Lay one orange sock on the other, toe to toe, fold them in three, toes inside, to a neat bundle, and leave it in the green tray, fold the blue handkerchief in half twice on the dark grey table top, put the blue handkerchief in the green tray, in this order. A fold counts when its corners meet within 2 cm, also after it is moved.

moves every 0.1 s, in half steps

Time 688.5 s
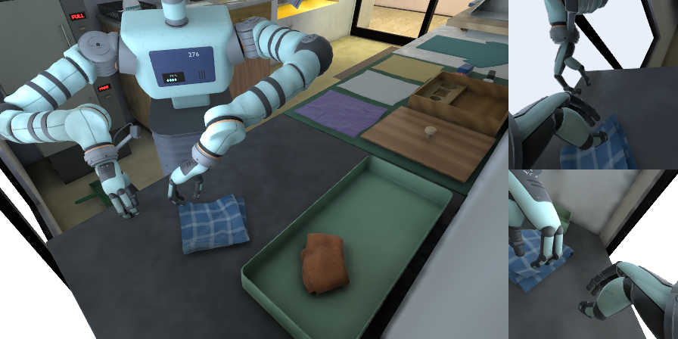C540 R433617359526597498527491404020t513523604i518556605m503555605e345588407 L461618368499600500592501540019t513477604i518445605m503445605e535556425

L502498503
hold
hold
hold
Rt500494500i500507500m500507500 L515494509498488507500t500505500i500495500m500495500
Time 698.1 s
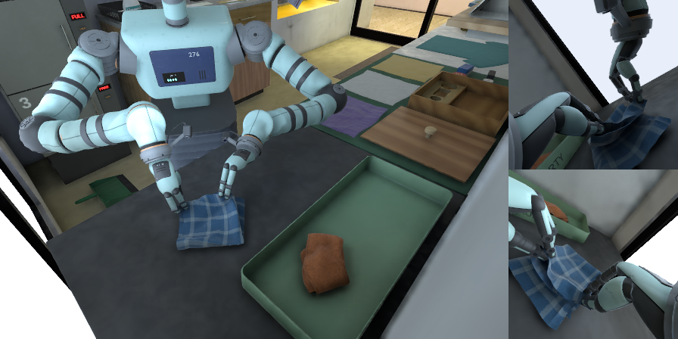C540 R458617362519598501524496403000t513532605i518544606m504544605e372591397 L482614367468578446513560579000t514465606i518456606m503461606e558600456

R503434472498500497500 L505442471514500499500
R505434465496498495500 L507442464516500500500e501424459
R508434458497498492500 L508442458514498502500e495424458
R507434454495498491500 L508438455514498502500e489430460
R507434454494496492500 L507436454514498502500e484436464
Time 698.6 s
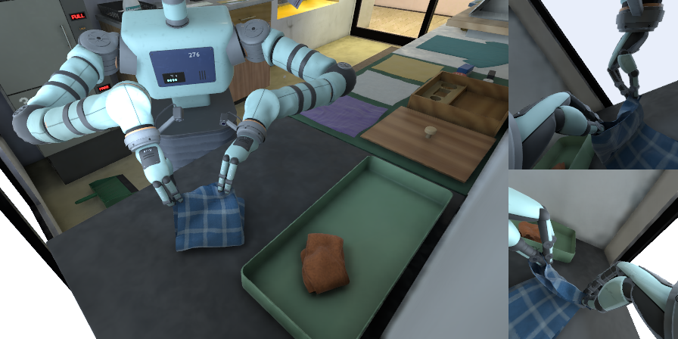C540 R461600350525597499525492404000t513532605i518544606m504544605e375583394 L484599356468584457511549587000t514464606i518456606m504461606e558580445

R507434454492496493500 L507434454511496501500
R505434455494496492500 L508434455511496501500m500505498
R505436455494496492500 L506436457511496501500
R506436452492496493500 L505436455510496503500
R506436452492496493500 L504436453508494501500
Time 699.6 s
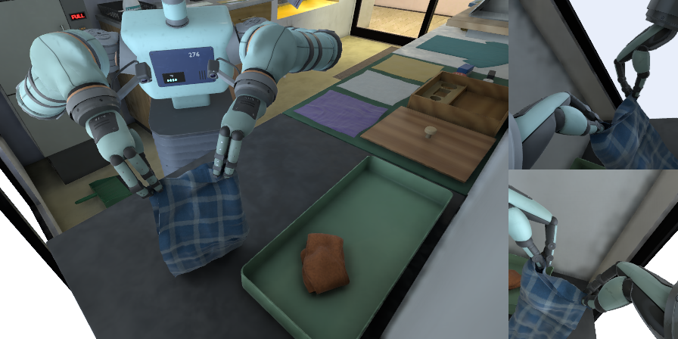C540 R465567324536593491531479407000t513532605i518544606m504544605e389565391 L488566331468590470503533595000t514464605i518456606m503462606e540554428

R503462475 L503462478503496500500
R500482490496500498500 L499482493
R500494503
hold
hold
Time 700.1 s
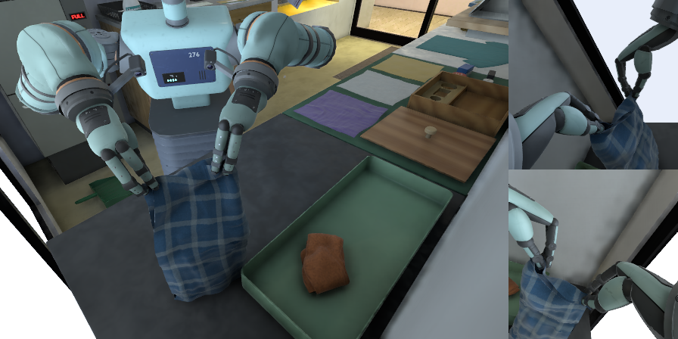C540 R465563320538592489532476408000t513532605i518544606m504544605e391562391 L488562328468590471501531595000t514464605i518456606m503462606e536552426

hold
hold
L499496506
hold
hold
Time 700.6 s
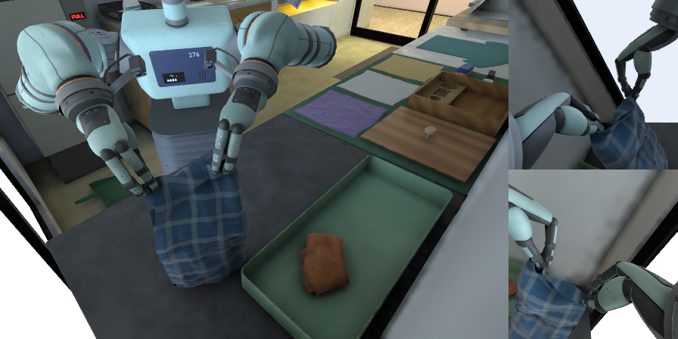C540 R465563320538592489532475408000t513532605i518544606m504544605e391562391 L489562328469590471501531595000t514464605i518456606m503462606e536552427

hold
hold
hold
R495508519 L493508521
R489520537 L487518538
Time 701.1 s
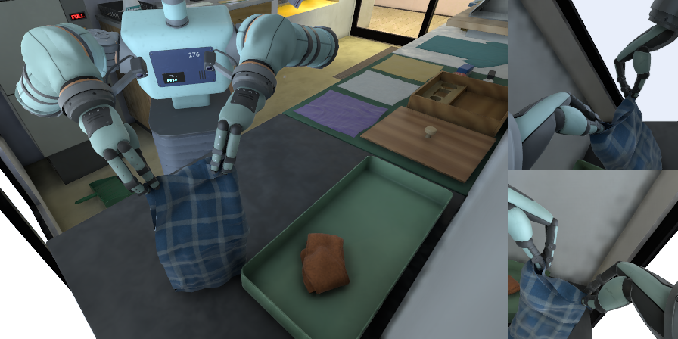C540 R465564322538592489532475408000t513532605i518544606m504544605e390563391 L488563330469590470501531595000t514464605i518456606m503462606e537552427

R481522551501500502500 L484518551e531502519
R479518560 L479516560
R477514567503500500500 L477514567
R477516567504500502500 L477516567500502500500
R478516566505500503500 L478516566499502498500
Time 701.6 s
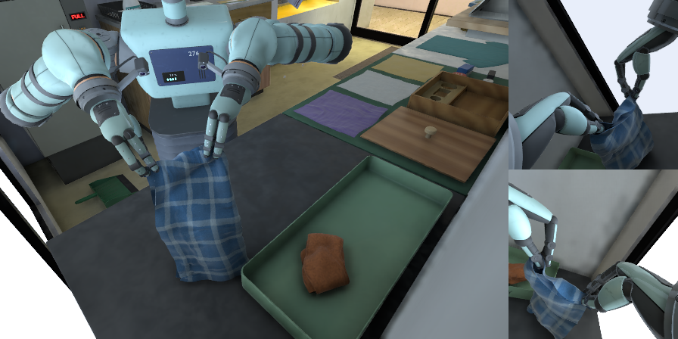C540 R459570339537592489532477408000t513532605i518544606m504544605e376570392 L482569347469590469501533594000t514464605i518456606m503462605e547552434

R478518566 L478518566
R477514561504498502500 L479516560
R480510552504498502500 L481512551500502500500
R489506531502500503500 L489506531
hold
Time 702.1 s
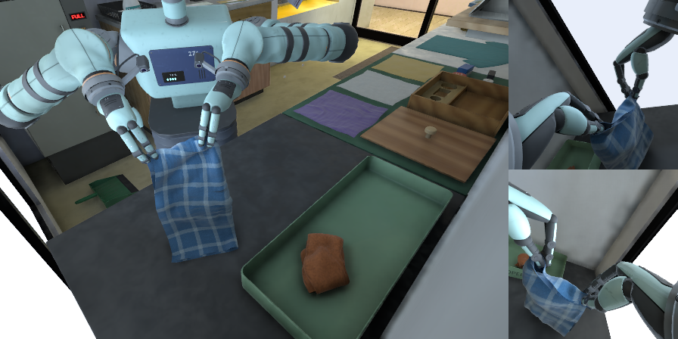C540 R454574351535593491532479408000t513532605i518544606m504544605e367572394 L478572359469590469502533594000t514464605i518456606m503462606e552553438

hold
hold
hold
hold
hold
R500494503 L498496501
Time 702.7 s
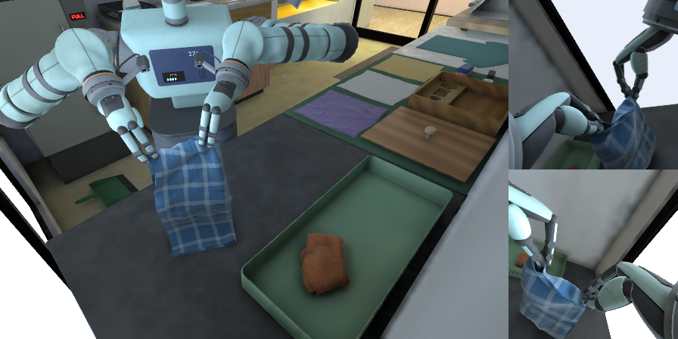C540 R454574351535593492532480408000t513532605i518544606m504544605e367572394 L478572359469590469502533594000t514464605i518456606m503462606e552553438

hold
L500496503
hold
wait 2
R488510514501498502500 L487510516499498498500
R477524529503496500500 L474524531499496498500
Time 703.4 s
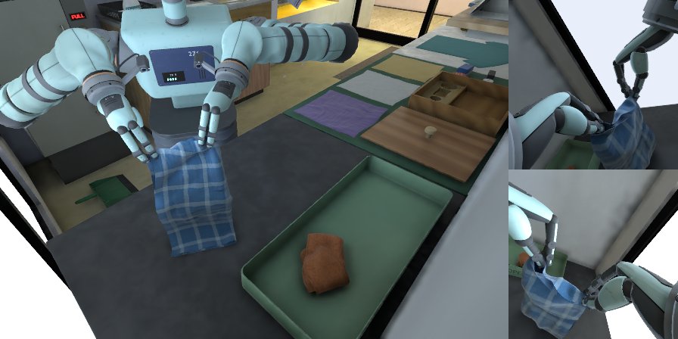C540 R454575352535594492533480408000t513532605i518544606m504544605e366572394 L477573360469590469502533594000t514464605i518456606m503462606e552553438

R467532536503494500500 L465532540499494498500
R464536539502494503500 L462536545499494498500
R468542540504494505500 L463540547497496500500
R471544541505496503500 L468544546497498500500
R474546541505498503500 L472546545499498498500e490522487
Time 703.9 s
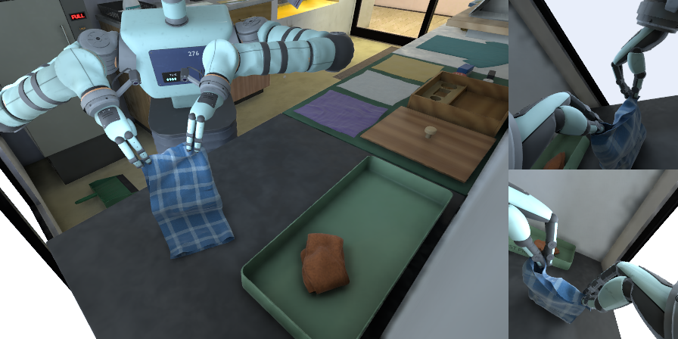C540 R445586362533594497538483409000t513532605i518544606m504544605e354578399 L467585371471589465498535593000t514464605i518456606m503462605e550558435

R475548543505498506500 L475550545499498498500e487524487
R478548543505498506500 L478550546
R482550542505498503500 L479550545496500498500
R485552542507500505500 L482552542
R484552541505500506500 L482554542499502498500
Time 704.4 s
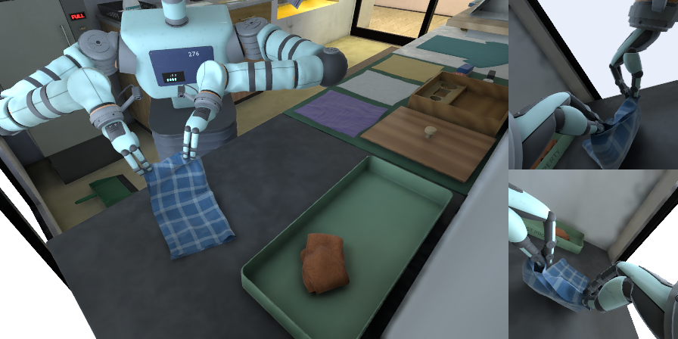C540 R439601374529596501539489409000t513532605i518544606m504544605e346584405 L461599383473589463497538593000t514464605i518456606m503462605e547568432

R485552540504500505500 L485554540499502498500
R486552537504500505500 L486552537e486544496
R488552533507500505500 L486552534496500498500e486542496
R490552529507500505500 L488552533
R491550525 L490548529499502498500
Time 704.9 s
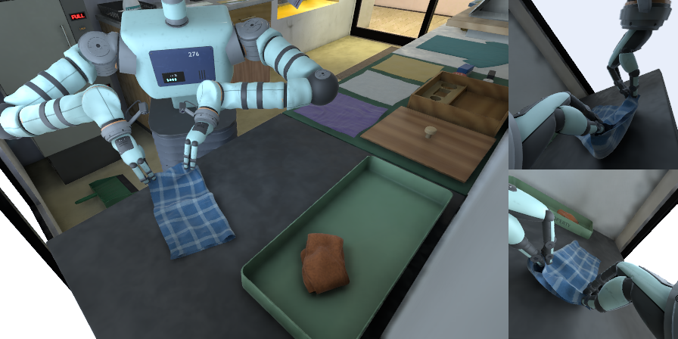C540 R435616383525597505539495408000t513532605i518544606m504544605e342591410 L457615392474588461499540592000t514464605i518456606m503462605e543581431

R493546523502500503500 L490542523
R494538518 L494536518
R496530514 L497528512
R499516508 L498516507e497508500
Le499498498
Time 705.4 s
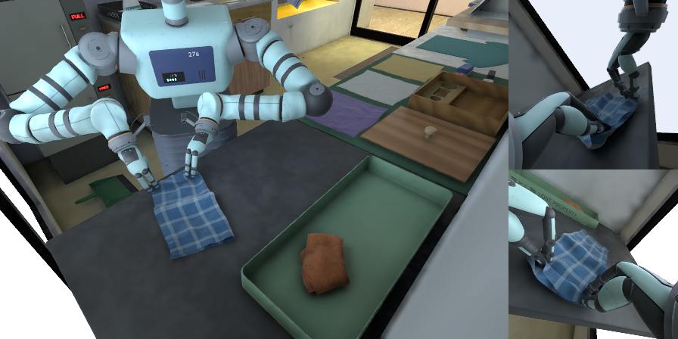C540 R433626387524597507539497408000t513532605i518544606m504544605e340596414 L455624396474588461500540592000t514464605i518456606m503462605e541589432

L501498502
hold
hold
hold
R500500500
L503498500497500500500
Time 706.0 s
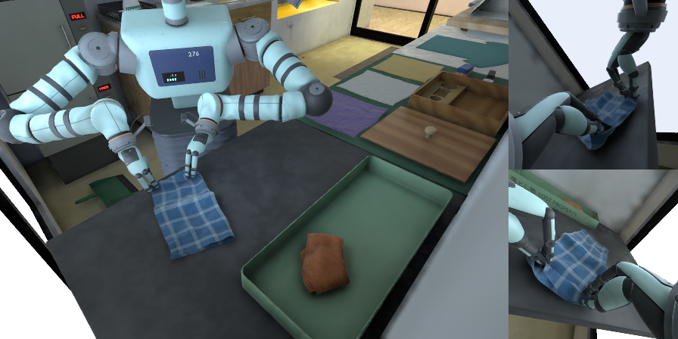C540 R433626387524597507540497408000t513532605i518544606m504544605e340596414 L455624396474588461500540592000t514464605i518456606m503462605e541588432

hold
R503498500
hold
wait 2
R500498503t500509497i499496498m500501500 L500496503t500490497i500507498m501500499
Rt500496499i500508500m500511501 Lt499505500i501494501m500487501
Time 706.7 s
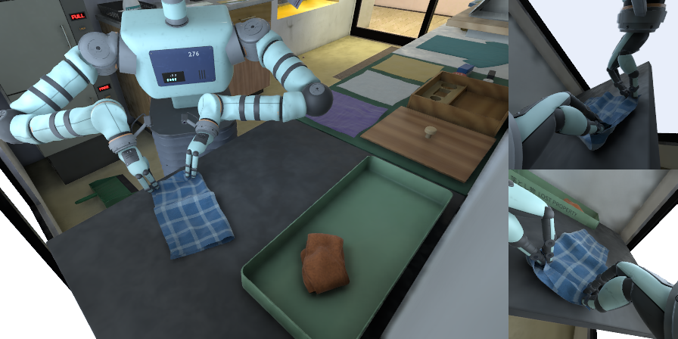C540 R433626386524597507540497408000t513532605i518544606m504544605e340596414 L456624396474588460500541591000t514464605i518456606m503462605e541589433

Rt500482500i500522501m500519501 Lt499521500i500481500m500472502
Rt500477500i500523500m500522501 Lt499525499i499477499m500473501
R501496502i499518499m500516500 Lt499523499i499482499m501484499
Lt500513499i500489499m501491498
hold
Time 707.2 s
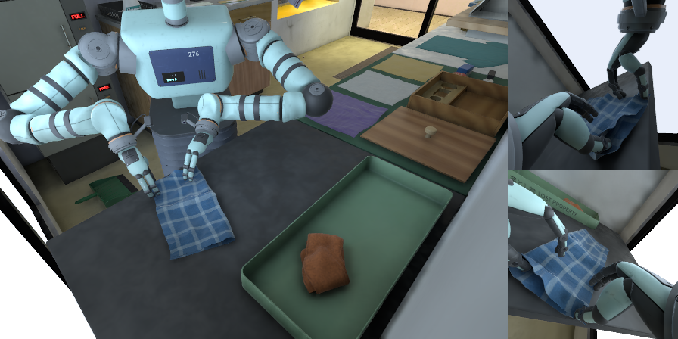C540 R433627386524597507539497408045t513510605i518568605m504568605e340596414 L456624396474588460500541591042t513488605i518433606m503434606e541589433

Lt500503499
hold
Lt499503499
hold
L501496502
Lt500502500
Lt500501501
R500494503 L500496503t500500501
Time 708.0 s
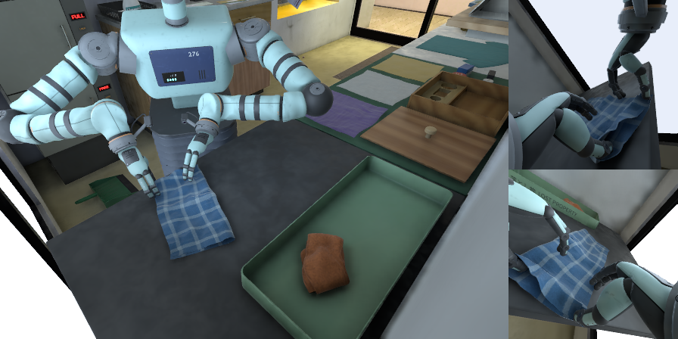C540 R433626386524597507540497408048t513509605i517569605m504569605e340596414 L456624396474588460500541591048t513492604i518431605m504430605e542588433

hold
R499488506 L498490507504500502500
R497478510500500497500 L494480518510500503500t500499500
R497468510502500493500 L493472521515498506500
R498462504504500492500 L496464514520492509500e500476490
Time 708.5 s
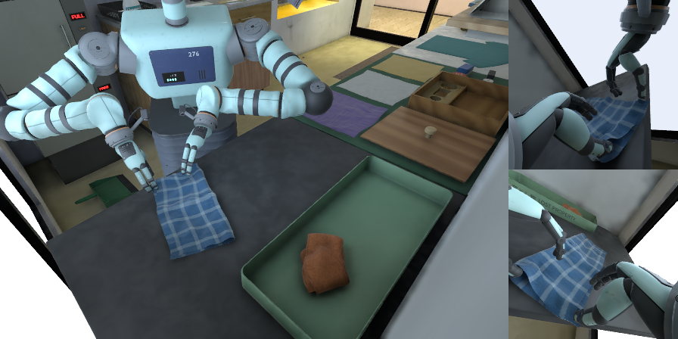C540 R433622388526596507539496408048t513509605i517569605m504569605e339594414 L455621399472590466498535594048t513491605i518431605m504430605e541587432

R499460496505500491500 L503462500523484513500e500470490
R502462486507500489500 L509464485522476515500e502474493
R505464481508500488500 L514466476522472518500e501476494
R507468479508500488500 L517468474522470518500e503474495
R505470481507498489500 L516468475521472517500
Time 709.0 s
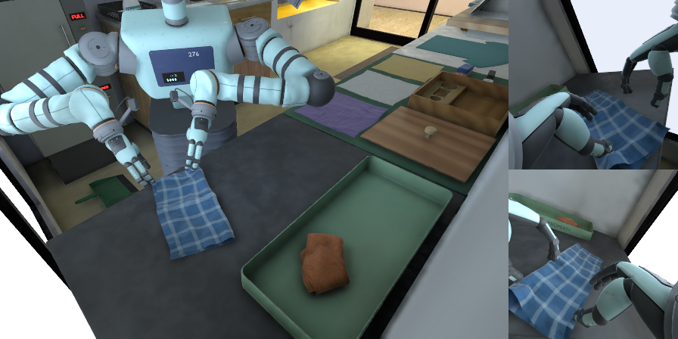C540 R434612383536592515539499408048t513509605i517569605m504569605e337589413 L457611394463591480471509595047t513491605i518431605m504430605e541580430

R505470483507500489500 L514470479518476514500
R503476490504500492500 L510478487513482510500
R502488496 L503488495
hold
hold
hold
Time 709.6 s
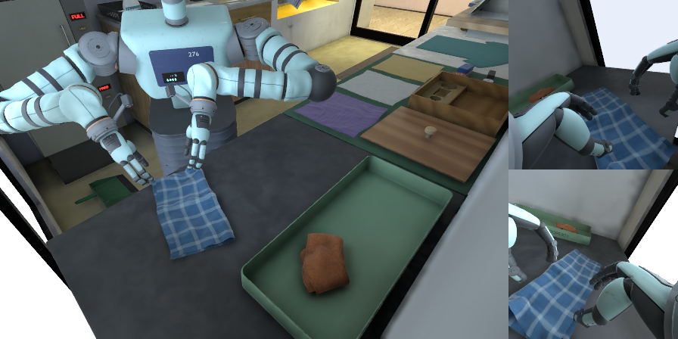C540 R435609381540590517540499408048t513509605i517569605m504569605e337588413 L459608391459590483461500592047t513491605i518431605m504430605e541575429

hold
hold
R501496504
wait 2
R514504486 L512506486497498500500
R528512468497498500500 L522514467496496498500
R536516456496498498500 L531518455496496498500
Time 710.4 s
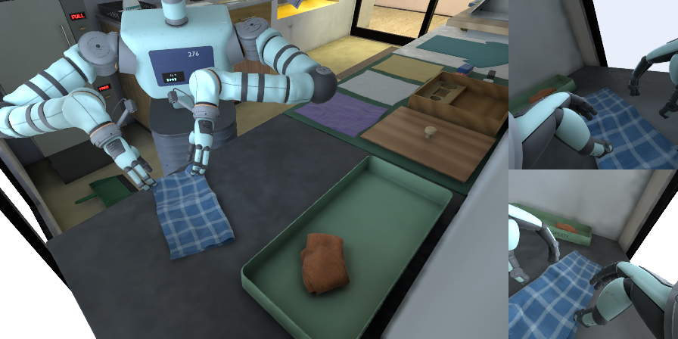C540 R438611376540590517541499409048t513509605i517569605m504569605e340590411 L462610386461590481459502591047t513491605i518431605m504430605e542577430

R538516452495498497500 L533518451496498498500
R536514456493498498500 L529516456494498499500
R533510464494498499500 L524514466494498499500
R518504481 L515508480496498498500
R505500496
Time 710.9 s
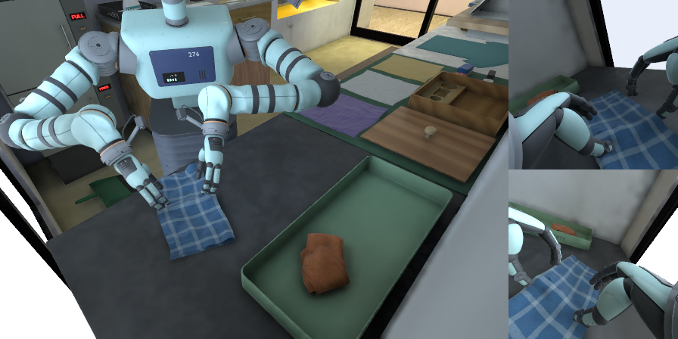C540 R446615367541590515542495409048t513509605i517569605m504569605e350595406 L468615376462590477458505591047t513491605i518431605m504430605e545581433

R500496503499500498500
R500496503
hold
hold
hold
R501514502497500500500 L500514503
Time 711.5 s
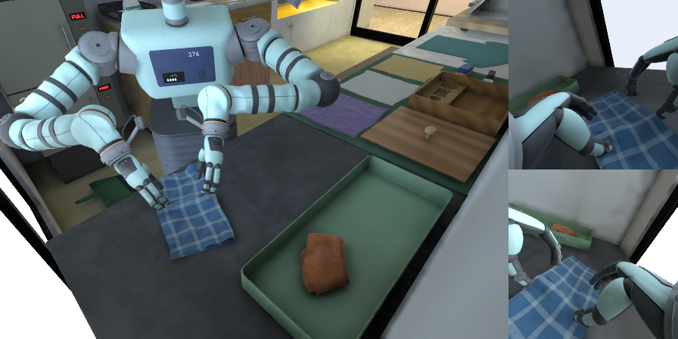C540 R446615366542590514542494410048t513509605i517569605m504569605e350595406 L468615376462590477458506590047t513491605i518431605m504430605e545581433

R502534503496500498500 L497532502496500498500
R502542503496500498500 L497540502
R501542502 L500542503496500498500
R501536502497500500500 L501538504
R501528504 L500528503
